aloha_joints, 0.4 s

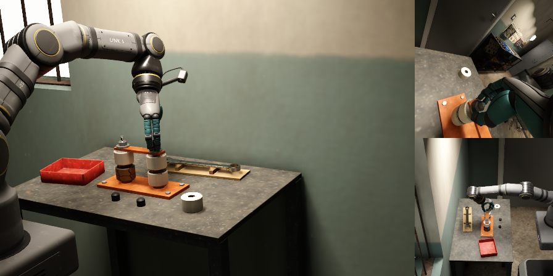R joints -18 54 -33 56 4 105 142, 505 -44 909, 1 0 -100, -88 -48 0, 26, tips 12 20 105, 20 58 106, 5 58 105. Torso joints 492. Base. Camera -609 -860 1319, 82 50 -28, 51 -86 -6
[-0.317, 0.950, -0.573, 0.978, 0.074, 1.834, 2.474, 0.32, 0.012, 0.020, 0.105, 0.020, 0.058, 0.106, 0.005, 0.058, 0.105, 0.492, 0.000, 0.000, 0.000]

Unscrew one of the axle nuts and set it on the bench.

[-0.244, 1.013, -0.575, 0.859, 0.194, 1.952, 2.653, 0.32, 0.012, 0.019, 0.104, 0.020, 0.058, 0.106, 0.005, 0.057, 0.105, 0.492, 0.000, 0.000, 0.000]
